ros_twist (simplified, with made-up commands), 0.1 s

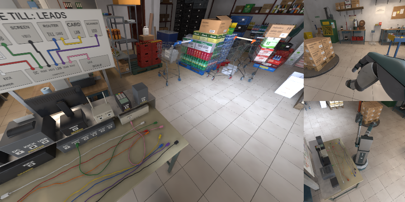R 819 -277 108, 63 28 -72, 44 -90 4, 17, tips 15 24 124, 15 69 126, 6 44 74. Base. Head 89 42. Camera -58 256 766, 2 74 -67, 100 -2 0

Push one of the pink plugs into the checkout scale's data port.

twist: {linear: {x: 0.004, y: 0.006, z: 0.004}, angular: {x: 0.00, y: 0.00, z: 0.00}}
gripper: {position: 0.018}
thumb: {thumb_x: 0.000, thumb_y: 0.000, thumb_z: 0.000}
index: {index_x: 0.000, index_y: 0.000, index_z: 0.000}
middle: {middle_x: 0.000, middle_y: 0.000, middle_z: 0.000}
cmd_vel: {linear: {x: -0.047, y: 0.000}, angular: {z: -0.09}}
head: {pan: 0.00, tilt: 0.00}
